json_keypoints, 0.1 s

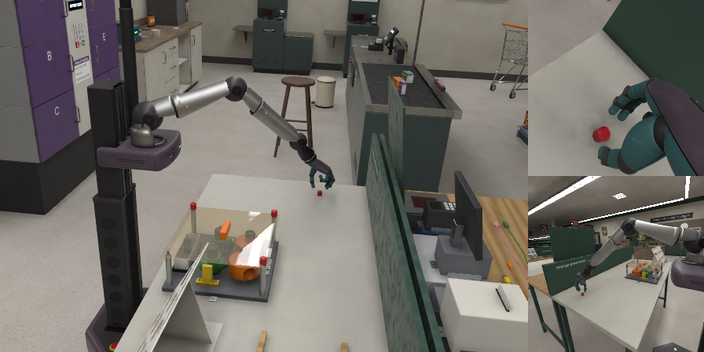R 739 242 47, -1 0 -100, 98 18 -1, 43, tips 15 17 124, 24 76 125, 6 76 125, -10 40 66, -22 39 59. Base. Camera 721 -1766 964, -10 91 -40, 99 13 4
{"arm": {"points": [739.8, 242.6, 167.5, 707.8, 236.7, 47.7, 770.1, 248.1, 47.2], "thumb": [14.7, 17.4, 124.3], "index": [23.6, 75.7, 125.3], "middle": [6.0, 75.9, 125.4], "ring": [-9.7, 40.3, 65.8], "little": [-21.6, 39.3, 59.0]}, "base": [0.0, 0.0, 0.000]}

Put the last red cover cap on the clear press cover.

{"arm": {"points": [740.4, 243.6, 165.3, 708.8, 238.0, 45.3, 771.3, 249.4, 45.2], "thumb": [14.7, 17.5, 124.3], "index": [23.7, 75.3, 125.3], "middle": [6.0, 75.8, 125.4], "ring": [-9.8, 39.9, 66.3], "little": [-21.4, 39.3, 59.1]}, "base": [0.1, -0.1, 0.000]}
